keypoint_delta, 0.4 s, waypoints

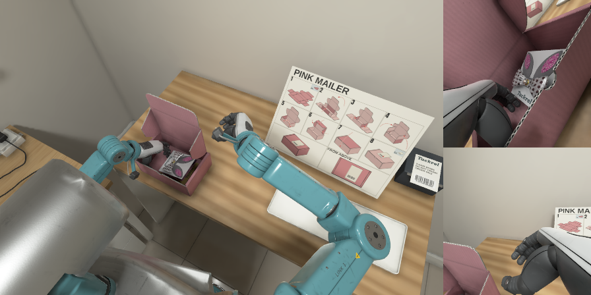R -39 614 464, -66 66 35, 49 2 87, 33, tips 15 23 124, 21 71 125, 4 71 125. L -282 856 513, -4 100 6, -71 1 -70, 63, tips 14 -7 124, 21 -84 125, 4 -85 126. Base. Camera 873, -5 83 55, 100 6 0

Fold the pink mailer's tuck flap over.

R449441541511512501507510493t500501500i500500500m500500500 L498512499504500503498500496t501497501i500499500m500500500 B500500500
